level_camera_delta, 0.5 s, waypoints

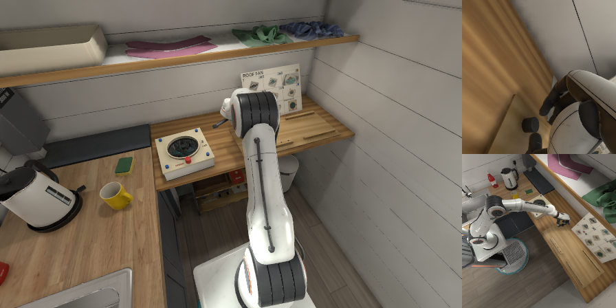R 60 694 869, 42 90 14, -24 -4 97, 20, tips 24 37 155, 24 96 156, 9 62 105, -14 57 94, -30 55 85. Camera 725, 0 73 68, 100 0 0

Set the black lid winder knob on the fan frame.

R500514500500500500499t500501500i500498500m500500500r500500500l500500500
